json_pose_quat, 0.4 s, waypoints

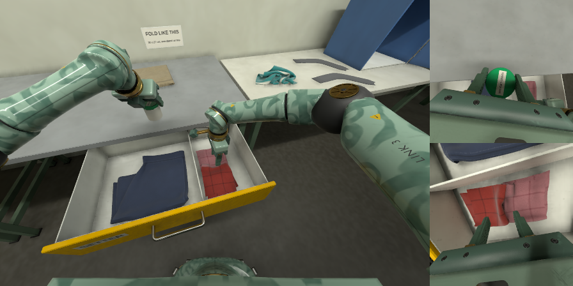R 517 -4 778, -10 5 -99, 96 27 -9, 50. L 611 223 980, 57 1 -82, 1 -100 0, 55. Base. Head 0 50. Camera 182 0 1277, 64 0 -77, 0 -100 0
{"right": {"position": [0.517, -0.004, 0.778], "rotation": [0.055, -0.602, -0.796, 0.013], "gripper": 0.050}, "left": {"position": [0.611, 0.223, 0.980], "rotation": [0.001, -0.954, -0.007, -0.299], "gripper": 0.055}, "base": [0.000, 0.000, 0.000], "head": [0.000, 0.878]}

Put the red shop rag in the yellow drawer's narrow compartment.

{"right": {"position": [0.503, -0.039, 0.868], "rotation": [0.026, -0.603, -0.797, -0.022]}, "left": {"position": [0.609, 0.219, 0.979], "rotation": [-0.002, -0.954, 0.005, -0.299], "gripper": 0.050}}
